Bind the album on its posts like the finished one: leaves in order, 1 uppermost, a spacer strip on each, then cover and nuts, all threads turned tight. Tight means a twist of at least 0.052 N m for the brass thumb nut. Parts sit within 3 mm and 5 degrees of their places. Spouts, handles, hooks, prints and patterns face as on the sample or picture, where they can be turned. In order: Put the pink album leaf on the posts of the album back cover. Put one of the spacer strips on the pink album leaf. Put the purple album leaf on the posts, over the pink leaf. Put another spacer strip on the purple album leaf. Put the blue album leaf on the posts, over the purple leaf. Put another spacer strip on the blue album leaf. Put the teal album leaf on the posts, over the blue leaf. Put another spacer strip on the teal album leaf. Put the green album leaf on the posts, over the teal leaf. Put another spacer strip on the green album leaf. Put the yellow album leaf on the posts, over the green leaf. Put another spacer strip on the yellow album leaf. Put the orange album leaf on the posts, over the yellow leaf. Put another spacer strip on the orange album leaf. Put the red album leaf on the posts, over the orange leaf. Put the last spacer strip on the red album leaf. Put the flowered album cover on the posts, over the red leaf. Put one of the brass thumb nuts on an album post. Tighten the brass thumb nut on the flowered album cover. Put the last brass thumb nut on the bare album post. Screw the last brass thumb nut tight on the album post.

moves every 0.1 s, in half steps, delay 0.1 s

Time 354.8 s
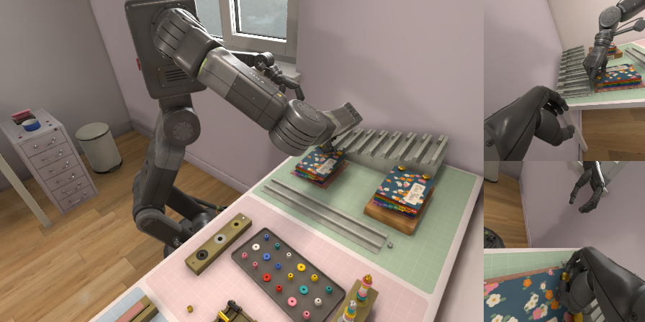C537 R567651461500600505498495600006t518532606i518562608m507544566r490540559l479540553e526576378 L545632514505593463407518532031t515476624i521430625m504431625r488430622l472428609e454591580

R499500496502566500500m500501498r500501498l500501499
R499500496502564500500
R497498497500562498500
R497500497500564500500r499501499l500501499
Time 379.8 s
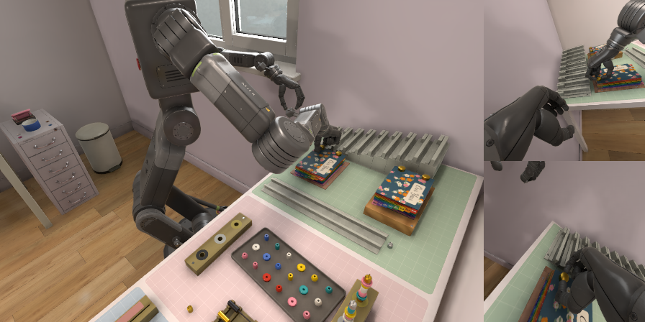C537 R568651460504600504571495570006t518531606i519561608m507544568r490540561l479540555e517583372 L546632514505593463407518532031t515476624i521430625m504431625r488430622l472428609e454591580

R498498501500532500500m500500497r500501497l500501498
R498498500500536500500
R498498500500534500500m500500497l500501498e488522514
R498498500500532498500
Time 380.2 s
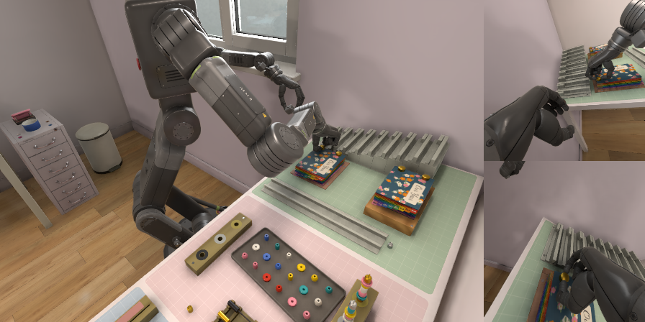C537 R567651460504600503583495555006t516531606i519561608m507544565r490541558l479541552e514588375 L546632514505593463407518532031t515476624i521430625m504431625r488430622l472428609e454591580

R500500500500526500500m500501498r500501499l500501499
R500500498500522500500
R500500498500514500500
Rt505509495r499502499
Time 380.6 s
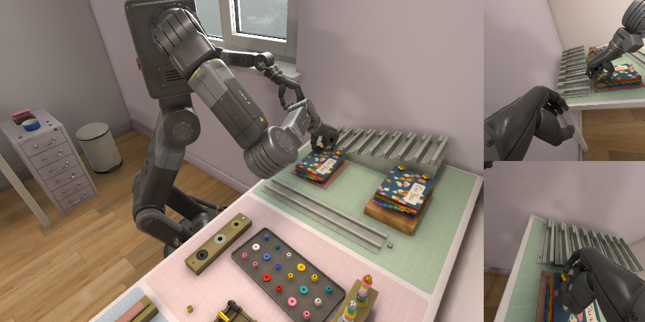C537 R567650461504600502592495539006t514532606i519561608m507545562r490541556l478542551e512592377 L545632514505593463407518532031t515476624i521430625m504431625r488430622l472428609e454591580

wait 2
Rt503505498i500494497
Rt499500500i500499500r500499500
Rt500499500i500501500
Rt500498500i500502500
Rt501497500i500502500
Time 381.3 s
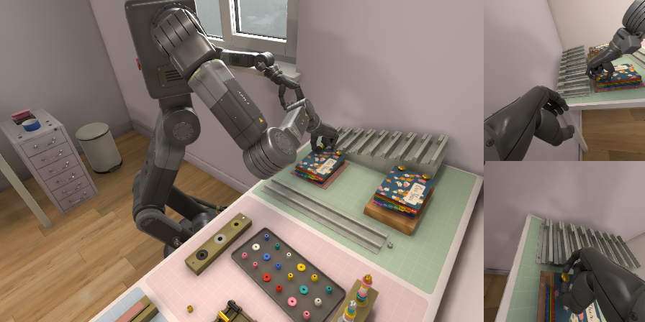C537 R567651460505600502593495536008t513531607i519562609m507545562r490542556l478542551e512592378 L545632514505593463407518532031t515476624i521430625m504431625r488430622l472428609e454591580

Rt500497500i500503500
Rt501491501i499508500m500499504r500500502l501498502
Rt502494500i498507499m500498507r500499506l500499503
Rt502497500i498504499m500498508l501498506
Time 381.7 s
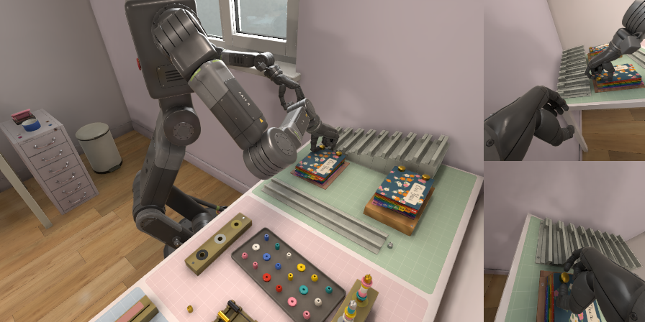C537 R568651460505600502593495536017t514524607i519569609m507544565r490542557l478541552e512592378 L546632514505593463407518532031t515476624i521430625m504431625r488430622l472428609e454591580

Rt502501499m500500506r500499503l500500504
Rm500501505r500500502l500500502
Rr500500502l500500502
hold
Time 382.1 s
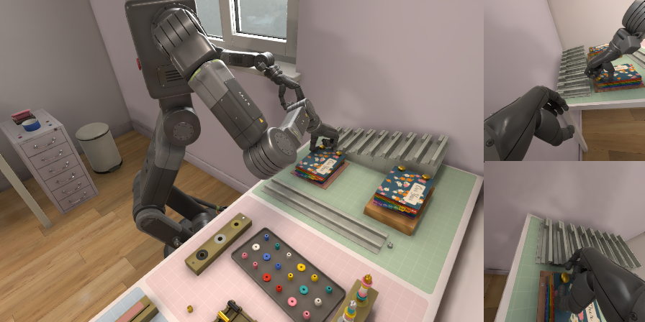C537 R568651460505600502593495536018t516523606i517571608m507544573r490541562l478540557e512592378 L546632514505593463407518532031t515476624i521430625m504431625r488430622l472428609e454591580

Rr500500502
R498488500r500500502l501500501
R498468500
R496452493t500494501i499506500r500500502
R488444482500498500500t499493501i499507500l500499501
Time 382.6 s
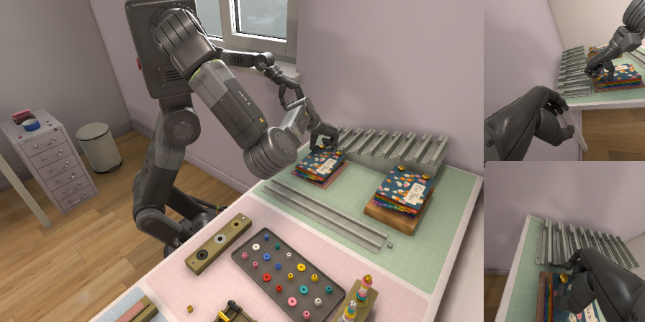C537 R567648460505600502593495536018t516524606i517571608m507544574r490541565l479540559e512592377 L546632514505593463407518532031t515476624i521430625m504431625r488430622l472428609e454591580

R478446464500496500500
R467448444500494500500t500497500
R461450428500492500500
R456450423500492500500e474424415
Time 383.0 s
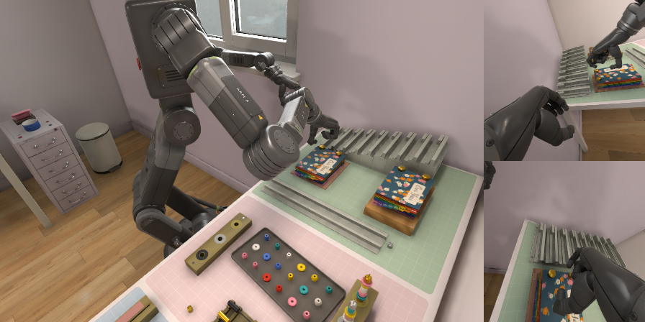C537 R564638454505600502592494538028t516517607i516577608m507544574r490541566l479539560e511586369 L546632514505593463407518532031t515476624i521430625m504431625r488430622l472428609e454591580

R457452425500492502500e473418421
R460454432500492502500
R467462442500492502500
R474470456
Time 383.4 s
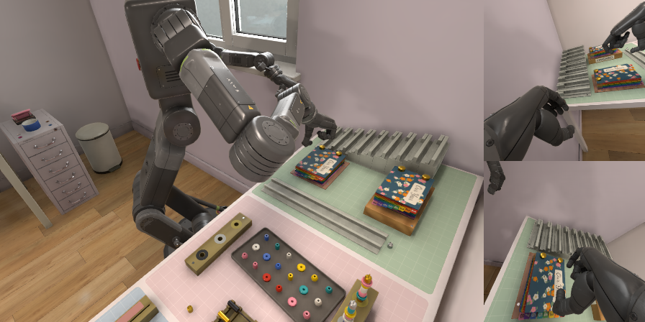C537 R556628439505600503590495544029t516516607i516578608m507544574r490541566l479539560e505570353 L545632514505593463407518532031t515476624i521430625m504431625r488430622l472428609e454591580

R482480473500498500500
R491490487
hold
hold
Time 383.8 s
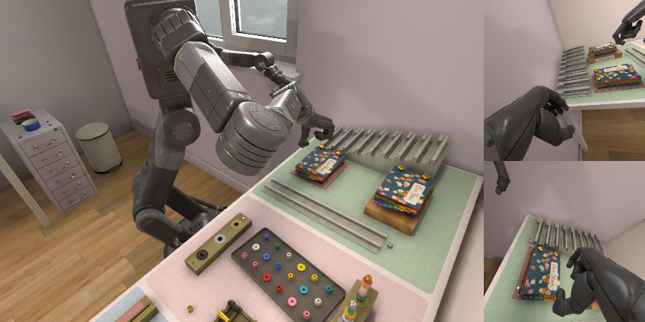C537 R552624432505600503589495546029t516516607i516578608m507544574r490541566l479539560e501561347 L545632514505593463407518532031t515476624i521430625m504431625r488430622l472428609e454591580

hold
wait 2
R501498502
hold
hold
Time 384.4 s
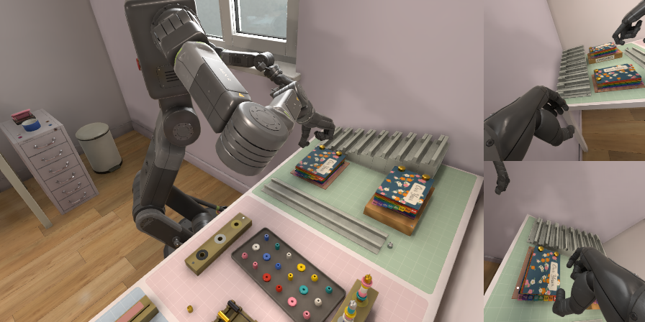C537 R552624432505600503589495546029t516516607i516578608m507544574r490541566l479539560e501561347 L545632514505593463407518532031t515476624i521430625m504431625r488430622l472428609e454591580

hold
hold
hold
hold
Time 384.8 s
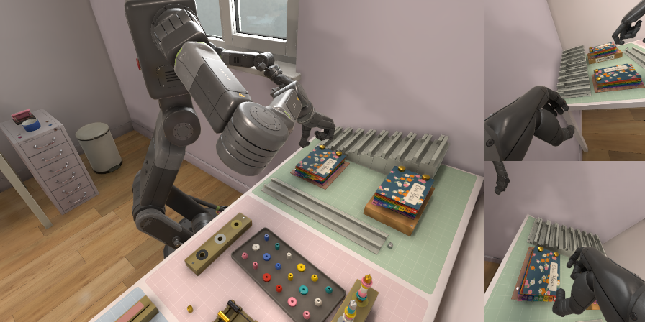C537 R552624432505600503589495546029t516516607i516578608m507544574r490541566l479539560e502561347 L545632514505593463407518532031t515476624i521430625m504431625r488430622l472428609e454591580

hold
hold
hold
hold
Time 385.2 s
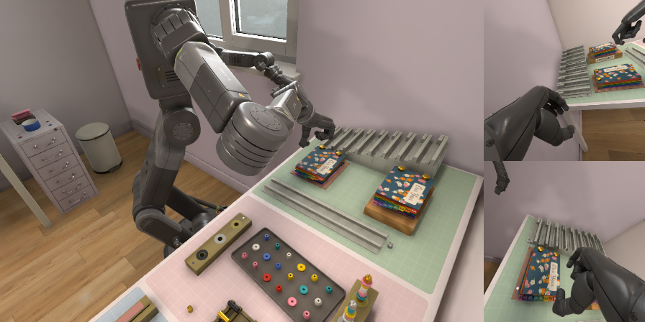C537 R552624432505600503589495546029t516516607i516578608m507544574r490541566l479539560e502561347 L545632514505593463407518532031t515476624i521430625m504431625r488430622l472428609e454591580

done
